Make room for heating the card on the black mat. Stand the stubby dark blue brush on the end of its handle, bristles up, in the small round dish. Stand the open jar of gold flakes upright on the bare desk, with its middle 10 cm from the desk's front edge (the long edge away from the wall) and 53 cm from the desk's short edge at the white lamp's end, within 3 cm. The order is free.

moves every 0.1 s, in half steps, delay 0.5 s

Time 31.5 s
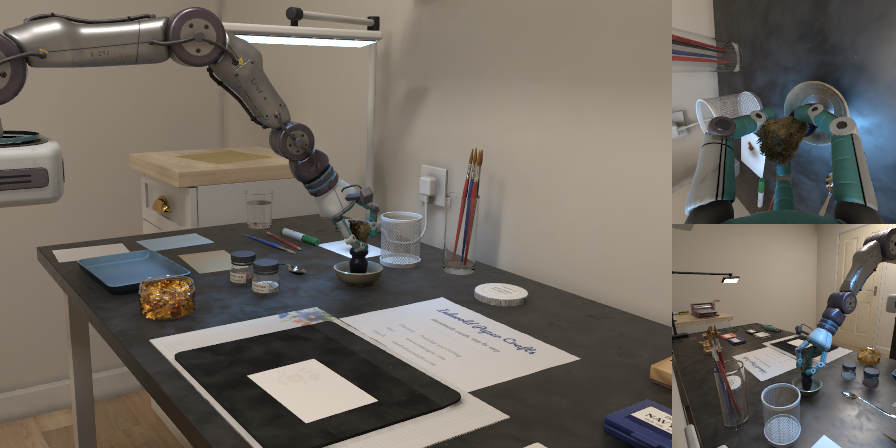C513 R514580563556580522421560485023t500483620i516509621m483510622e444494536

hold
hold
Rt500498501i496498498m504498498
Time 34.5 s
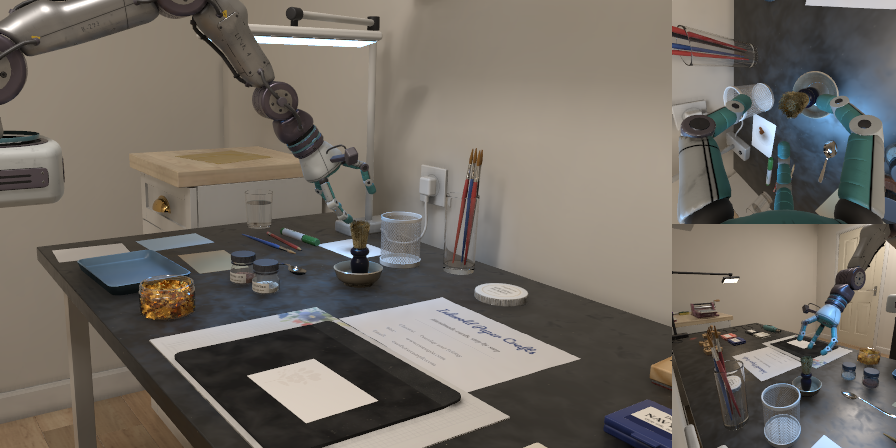C513 R504560559557579522422560485072t500457623i537521623m464521623e436470533

hold
R499500497
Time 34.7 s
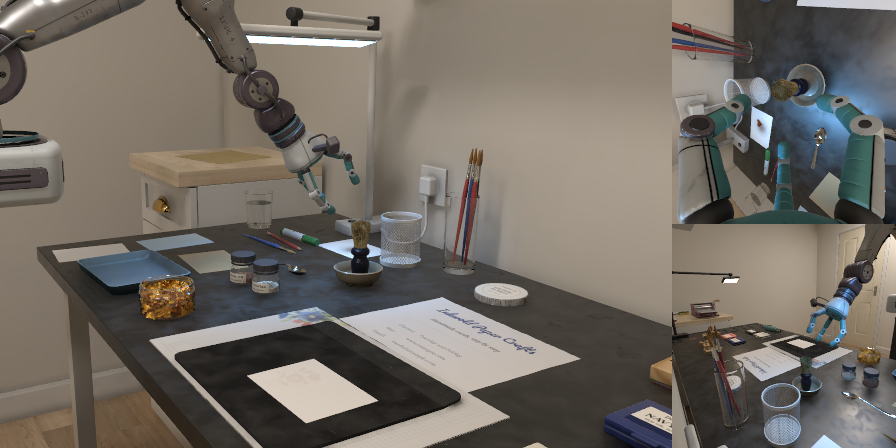C513 R497557557557579522422560485072t500457623i537521623m463521623e433465531

hold
hold
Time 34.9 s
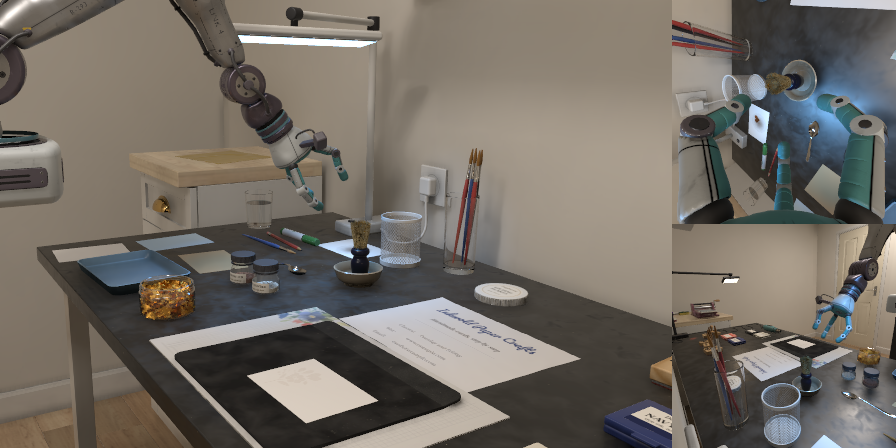C513 R494556555557579522421560485072t500457623i537521623m463521623e432463531

hold
hold
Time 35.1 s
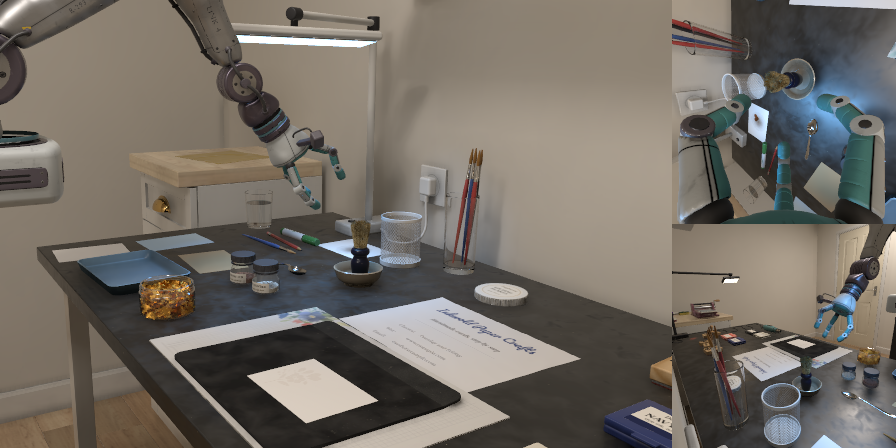C513 R494556555556579522421560485072t500457623i537521623m463521623e432463531

hold
hold
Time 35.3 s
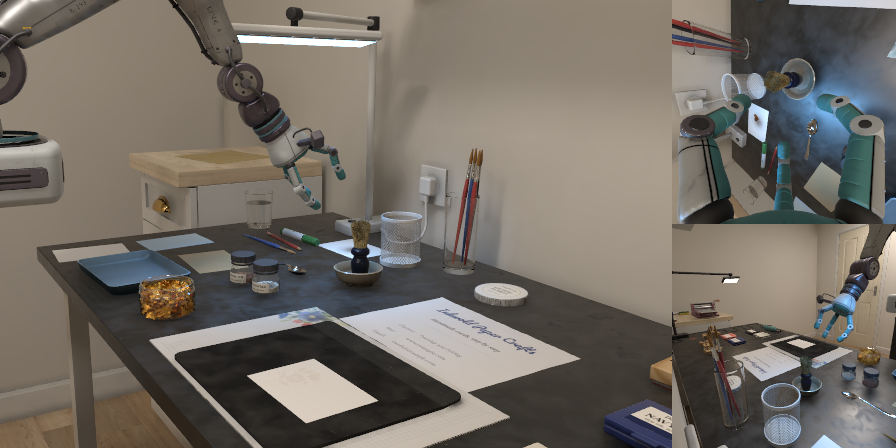C513 R494556555556580522421560485072t500457623i537521623m463521623e432463531

hold
hold
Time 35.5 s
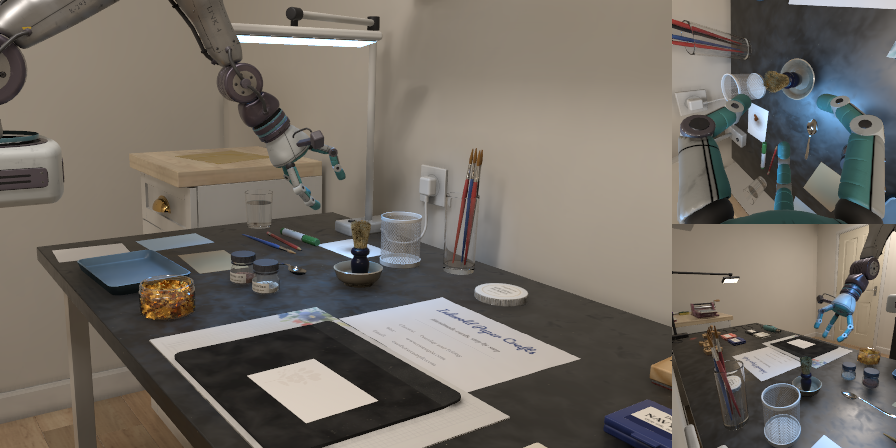C513 R494556555556580522421560485072t500457623i537521623m463521623e432463531

hold
hold
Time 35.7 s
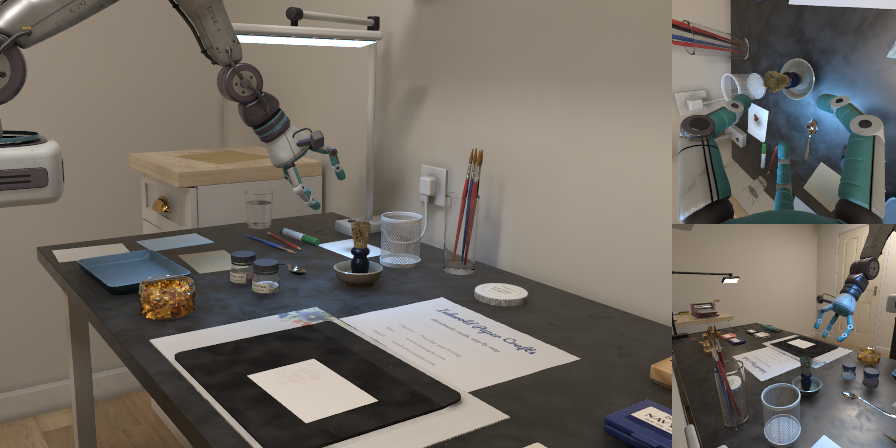C513 R494556555556580522421560485072t500457623i537521623m463521623e432463531

hold
hold
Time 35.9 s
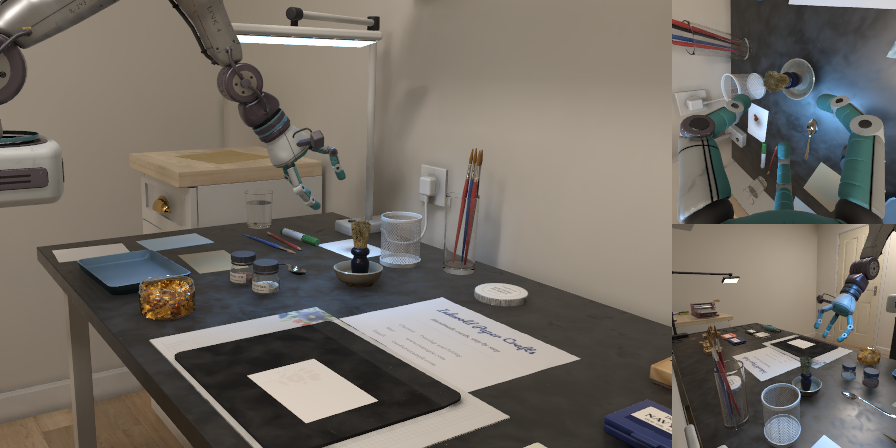C513 R494556555556580522421560485072t500457623i537521623m463521623e432463531

hold
hold
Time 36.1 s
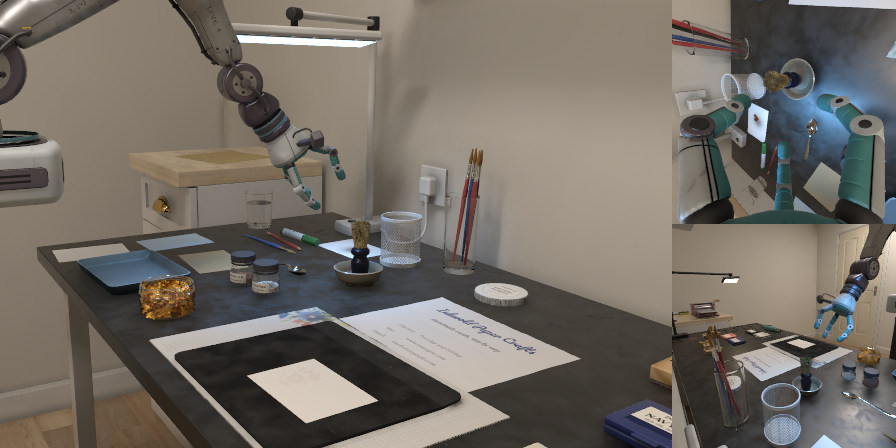C513 R494556555556580522421560485072t500457623i537521623m463521623e432463531

done
